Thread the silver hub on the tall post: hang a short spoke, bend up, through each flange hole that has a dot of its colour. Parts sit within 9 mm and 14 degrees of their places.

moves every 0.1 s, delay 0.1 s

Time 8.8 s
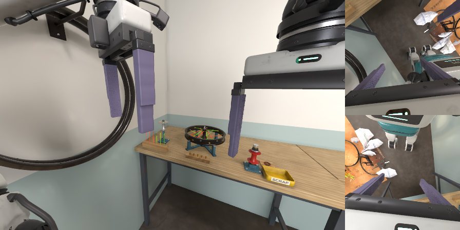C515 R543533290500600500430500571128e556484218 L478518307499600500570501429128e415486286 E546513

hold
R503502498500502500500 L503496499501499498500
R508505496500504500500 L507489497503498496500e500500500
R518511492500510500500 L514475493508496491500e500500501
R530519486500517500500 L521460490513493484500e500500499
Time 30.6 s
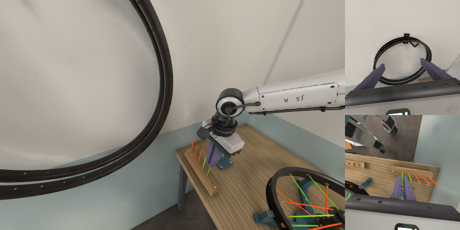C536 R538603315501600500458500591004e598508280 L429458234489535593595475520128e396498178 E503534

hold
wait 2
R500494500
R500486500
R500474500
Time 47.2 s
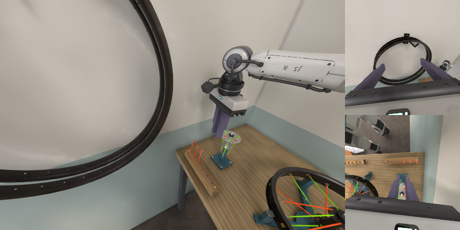C536 R541581333501600500473500596018e599516283 L429458234489535593595475520128e396498178 E503534

R475530494500488501500
R486528497500493501500
R492524498500496501500
R497516500
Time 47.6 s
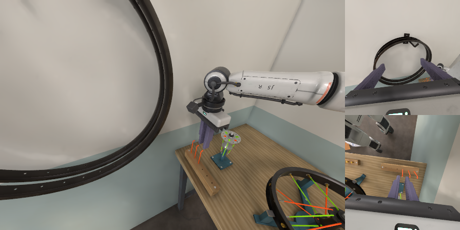C536 R532594330500600500459500591018e594521288 L429458234489535593595475520128e396498178 E503534

R499509500
R500504500
hold
hold
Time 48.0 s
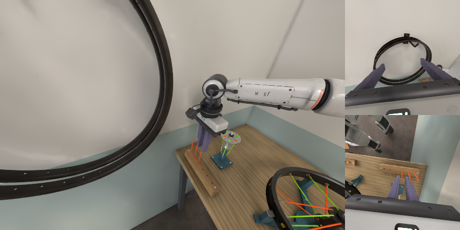C536 R531598330500600500458500591018e594524289 L429458234489535593595475520128e396498178 E503534

R500504500
R500508499
R501511499500499500500
R501511499
R500509499
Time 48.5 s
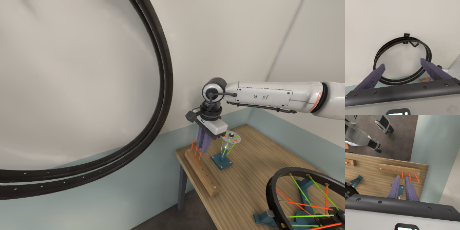C536 R532601330500600500457500590018e594525289 L429458234489535593595475520128e396498178 E503534

R500506500
hold
R500501500
R500500500500500500482
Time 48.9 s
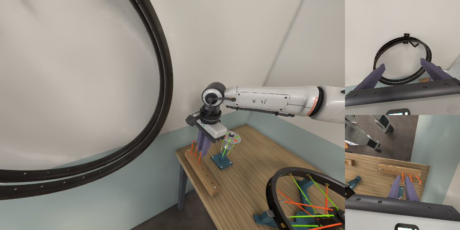C536 R532604330500600500457500590018e594527289 L429458234489535593595475520128e396498178 E503534

hold
hold
hold
hold
hold
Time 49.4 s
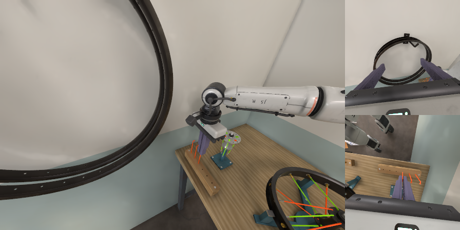C536 R532604330500600500457500590004e594527289 L429458234489535593595475520128e396498178 E503534

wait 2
R500494500
R500486500
R501479500
R501477500
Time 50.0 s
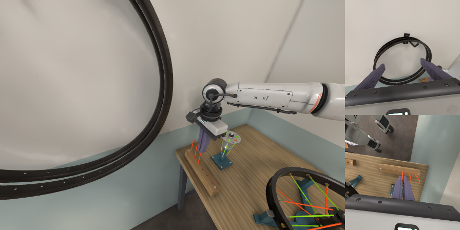C536 R532600330500600500457500590004e594525289 L429458234489535593595475520128e396498178 E503534

R500481500
R501486499
R503484495500503499500
R505478492500509500500e505485493
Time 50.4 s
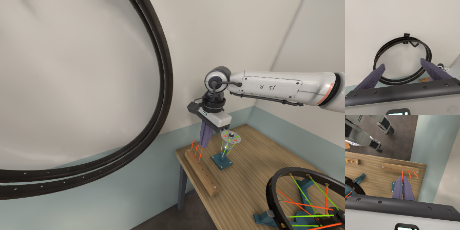C536 R532591329500600500458500591004e594522288 L429458234489535593595475520128e396498178 E503534

R508471490500521500500
R511466489500533500500
R512467493499541500500
R512470499499547500500
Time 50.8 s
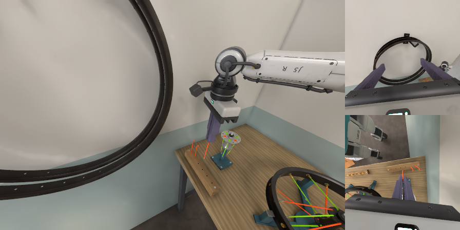C536 R536578325500600500495500600004e598515284 L429458234489535593595475520128e396498178 E503534

R512473505500549500500e500481490
R513475508500549499500
R514476512500550499500
R516479516500550500500
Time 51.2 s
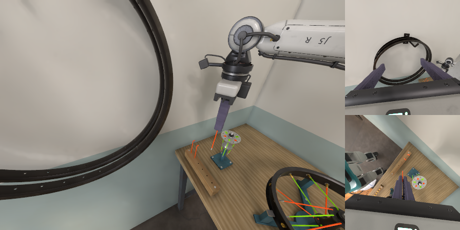C536 R542566328500600500564500577004e598507279 L429458234489535593595475520128e396498178 E503534

R517482519500550500500
R519485520500550499500e492489498
R520488521501549499500e492490498
R522490522501548500500
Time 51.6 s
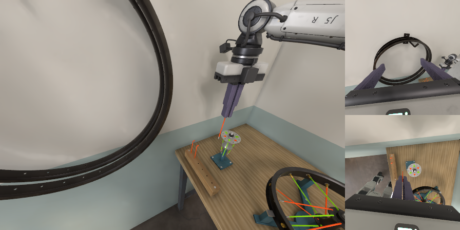C536 R550558336500600499600500510004e596502278 L429458234489535593595475520128e396498178 E503534

R525495523500545500500
R528499524500539499500
R526503521501526499500
R521505516501513499500
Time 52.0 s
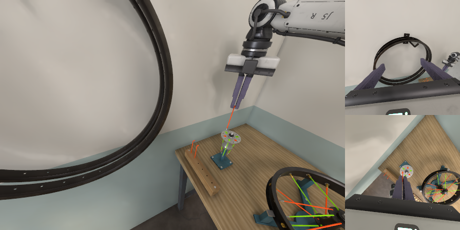C536 R561556346500600499586500449004e593502279 L429458234489535593595475520128e396498178 E503534

R515505510500505500500
R509504505500501500500
R504502502
hold
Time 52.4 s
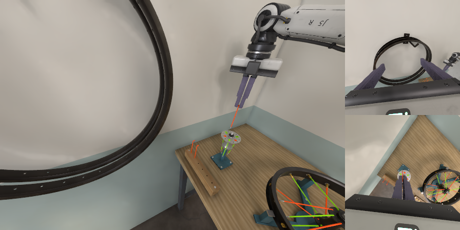C536 R567558350500600500582500442004e592504281 L429458234489535593595475520128e396498178 E503534

hold
hold
hold
R502502497
R503504493
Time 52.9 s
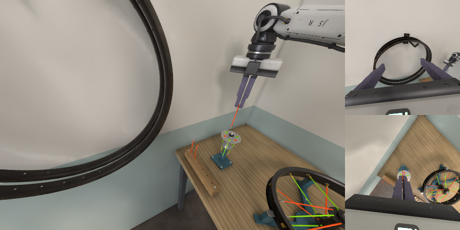C536 R567558350500600500582500443004e592504281 L429458234489535593595475520128e396498178 E503534

R504506492
R504507494
R502507497
R500506499
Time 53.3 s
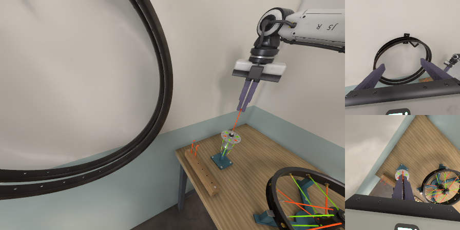C536 R568561347500600500582500443004e597504279 L429458234489535593595475520128e396498178 E503534

hold
R500501500
hold
hold
R500506500
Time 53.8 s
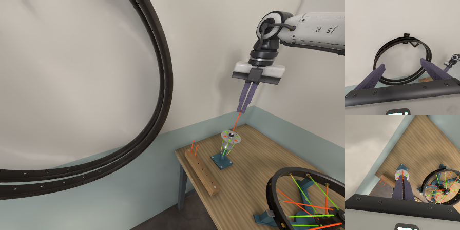C536 R568562347500600500582500443004e597505279 L429458234489535593595475520128e396498178 E503534

R500513500
R500522500
R500530501
R501535501e506509501
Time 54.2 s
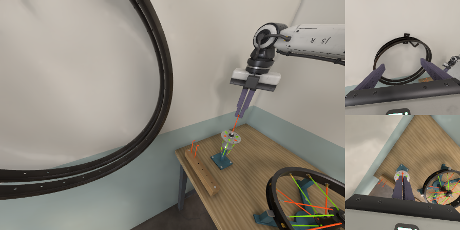C536 R568570347500600500582500443004e599507279 L429458234489535593595475520128e396498178 E503534

R501535500
R500529500
R500524500
R500519500
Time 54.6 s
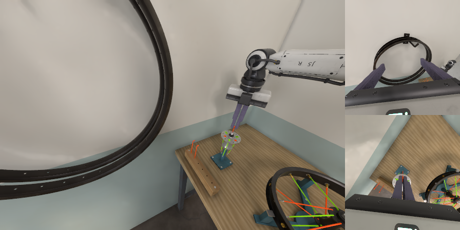C536 R568584348500600500582500443004e601511280 L429458234489535593595475520128e396498178 E503534

R500514500
R500510500
R500507500500500500514
R500504500
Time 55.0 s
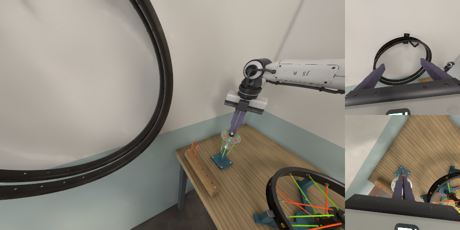C536 R568590347500600500582500443004e602514281 L429458234489535593595475520128e396498178 E503534

hold
hold
hold
hold
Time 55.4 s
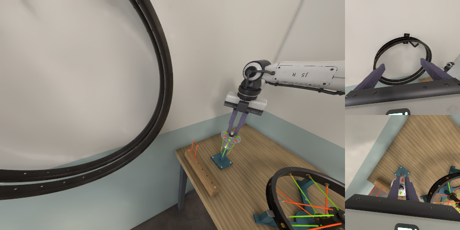C536 R569591348500600500582500443018e602515281 L429458234489535593595475520128e396498178 E503534

hold
hold
hold
R500494500
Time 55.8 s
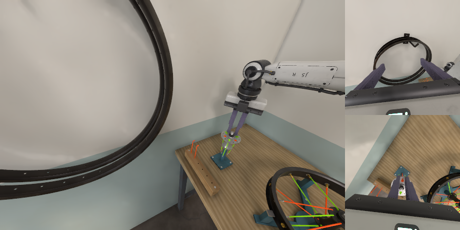C536 R568591348500600500582500443018e602515281 L429458234489535593595475520128e396498178 E503534

R499485500
R493474498500501500500
R485466496500504500500
R472469494500508500500
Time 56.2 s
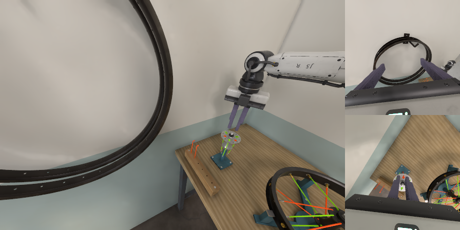C536 R566582347500600500581500441018e601512280 L429458234489535593595475520128e396498178 E503534

R459479491500513500500
R452493489500516500500
R451506488500517500500e477490507
R453518489500517500500
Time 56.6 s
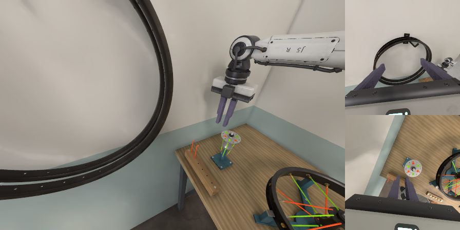C536 R548575343500600500567500426018e594506281 L429458234489535593595475520128e396498178 E503534

R457525490500517500500
R466531492500515501500
R476534494500512501500
R486532497500508501500
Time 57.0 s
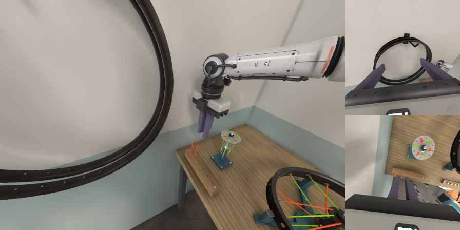C536 R531587338500600500548500412018e584506285 L429458234489535593595475520128e396498178 E503534

R492526498500504500500
R497517499500502500500
R499511500
hold
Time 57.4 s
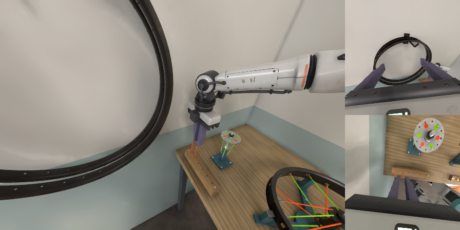C536 R528597338500600500542500409018e581510288 L429458234489535593595475520128e396498178 E503534

R500501500
hold
hold
R501503500
R501507500
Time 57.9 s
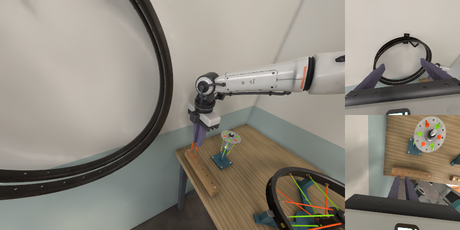C536 R528598338500600500542500409018e581510289 L429458234489535593595475520128e396498178 E503534

R500511499
R500511498500499500500
R500509499
R501506500
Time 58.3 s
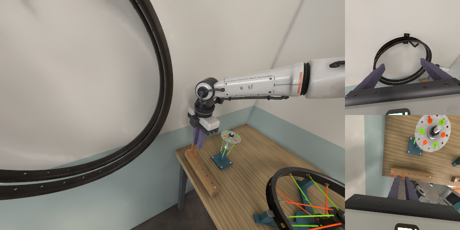C536 R528603337500600500543500410018e582512289 L429458234489535593595475520128e396498178 E503534

hold
hold
R500500500500500500482
hold
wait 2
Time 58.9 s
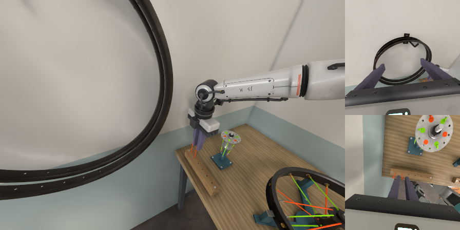C536 R528604337500600500543500410018e582513290 L429458234489535593595475520128e396498178 E503534

hold
hold
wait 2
R500493500
R500485500
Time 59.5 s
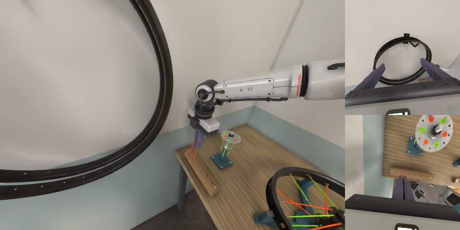C536 R528603337500600500543500410004e582513290 L429458234489535593595475520128e396498178 E503534

R500473500
R501462501500501500500
R503454501499505500500
R505450500499510500500e498478488
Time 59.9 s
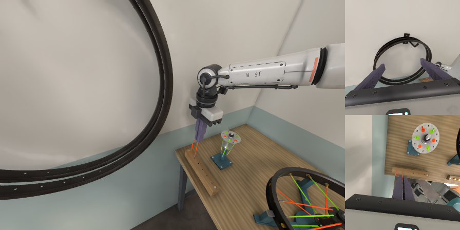C536 R529590337500600501542501409004e582508287 L429458234489535593595475520128e396498178 E503534

R509449501500515500500e499477486
R515451502500519500500e501480487
R524455504500521500500
R531462505499520500500
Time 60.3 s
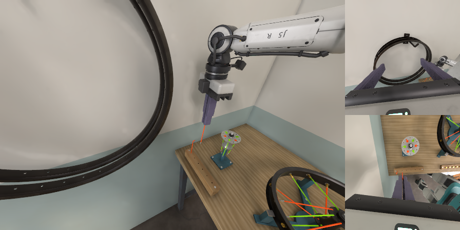C536 R534567338500600501518501402004e583498281 L429458234489535593595475520128e396498178 E503534

R536473505499517500500
R538484505500514499500
R534495505500509499500
R527501504500504500500
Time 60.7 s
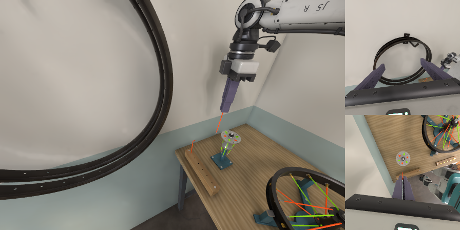C536 R550557341500600500493500400004e588495277 L429458234489535593595475520128e396498178 E503534

R518504503
R510504502500500499500
hold
hold
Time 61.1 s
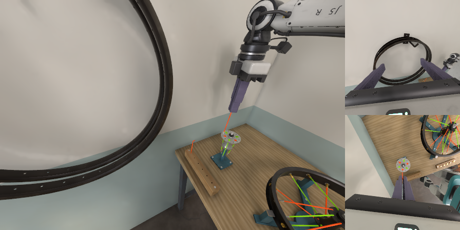C536 R557558342500600500491500400004e592496276 L429458234489535593595475520128e396498178 E503534

R500500500
hold
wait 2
R500503499
R500506499
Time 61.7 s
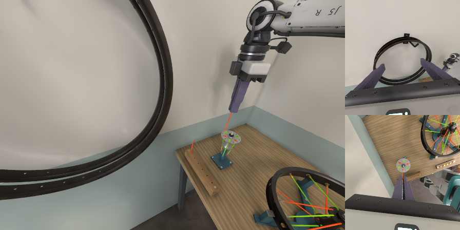C536 R557558342500600500492500400004e592496276 L429458234489535593595475520128e396498178 E503534

R501508500
R501507500
R500506500
R499504500
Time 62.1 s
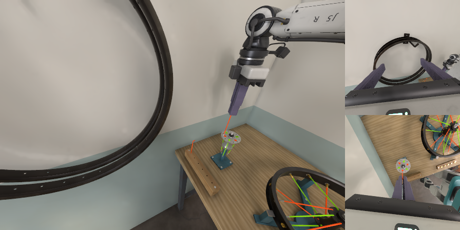C536 R557561341500600500492500400004e593497276 L429458234489535593595475520128e396498178 E503534

R500502500
R500501500
hold
hold
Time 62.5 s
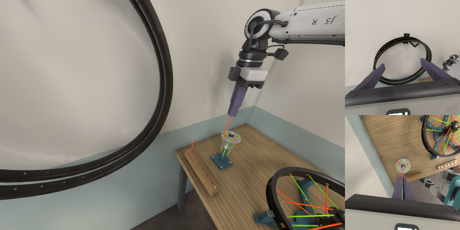C536 R557562341500600500492500400004e593498276 L429458234489535593595475520128e396498178 E503534

R500505500
R500512500
R500523500
R499531500
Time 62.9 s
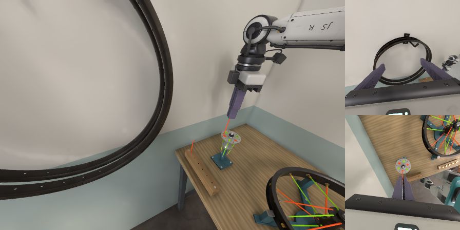C536 R557566342500600500491500400004e594498276 L429458234489535593595475520128e396498178 E503534

R499535500
R499534500
R499530500e507515505
R500524500e507514505
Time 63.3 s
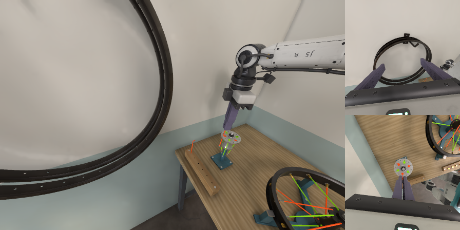C536 R556581341500600500492500400004e596503278 L429458234489535593595475520128e396498178 E503534

R500519500
R499514500
R500510500
R500507501500501500514
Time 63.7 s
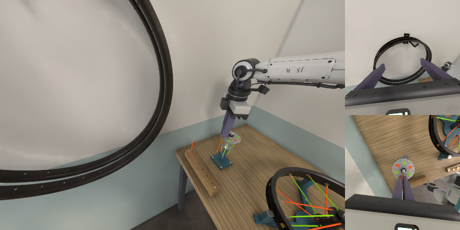C536 R556589341500600500492500400004e598508280 L429458234489535593595475520128e396498178 E503534

R500504500
R500501500
hold
hold
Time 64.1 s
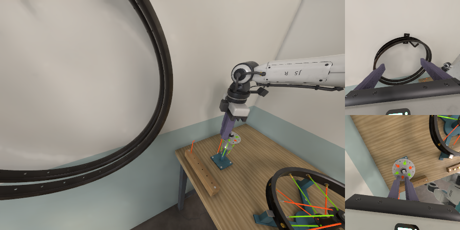C536 R556591342500600500491500400018e598509281 L429458234489535593595475520128e396498178 E503534

hold
hold
hold
hold
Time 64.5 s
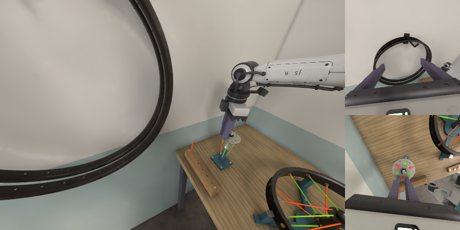C536 R556591342500600500491500400018e598509281 L429458234489535593595475520128e396498178 E503534

R500495500
R500491500
R498491500
R495493501500499500500
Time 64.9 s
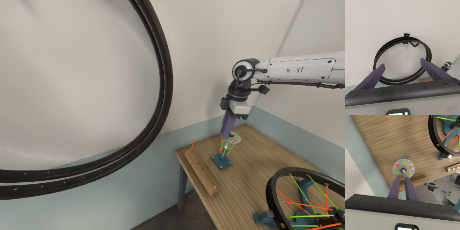C536 R556588342500600500491500400018e598508280 L429458234489535593595475520128e396498178 E503534

R484495502500496500500
R472498503500492500500
R460502504500483500500
R453506505500476500500
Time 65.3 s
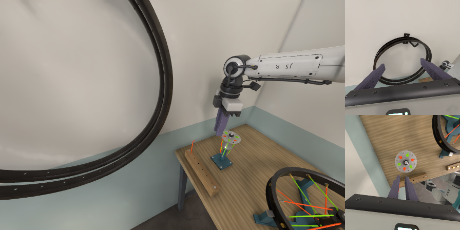C536 R547587343500600500501500400018e593508283 L429458234489535593595475520128e396498178 E503534

R454512505500474500500
R460516505501477501500
R471518504501484501500
R481518502500490500500
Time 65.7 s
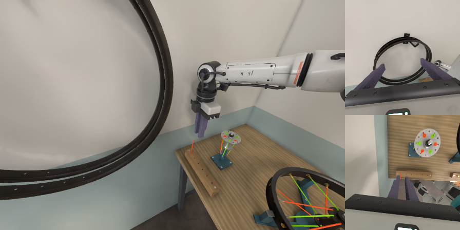C536 R528592344500600500536500407018e580512290 L429458234489535593595475520128e396498178 E503534

R490515501500495500500
R496510501
R500505500
hold
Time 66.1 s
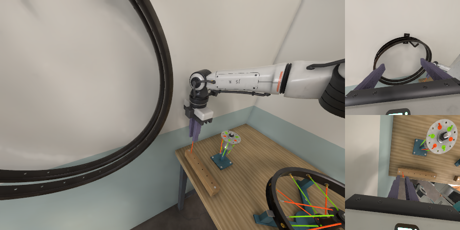C536 R524598345500600500542500409018e576516292 L429458234489535593595475520128e396498178 E503534

hold
hold
R500503500
R501507500
R501511499500499500500
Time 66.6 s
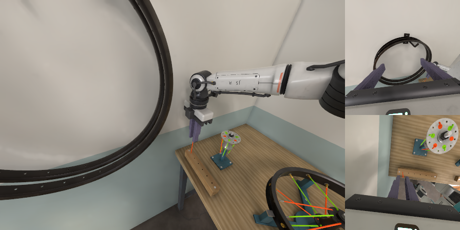C536 R524599345500600500542500409018e576516292 L429458234489535593595475520128e396498178 E503534

R501512499
R500509499
R500505500
hold
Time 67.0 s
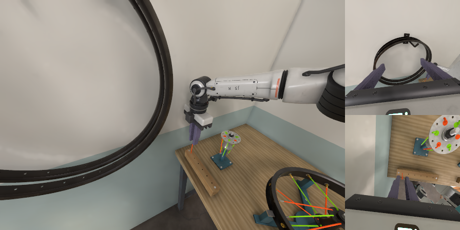C536 R525603344500600500543500410018e576518293 L429458234489535593595475520128e396498178 E503534

R500501500
R500500500500500500482
hold
hold
hold
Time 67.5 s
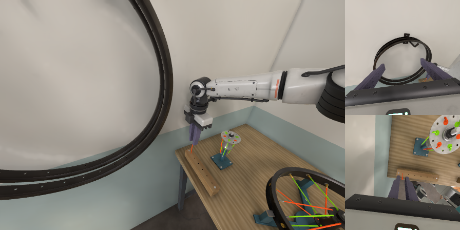C536 R525604344500600500543500410008e576518293 L429458234489535593595475520128e396498178 E503534

hold
hold
R500494500
R500485500
R501473500
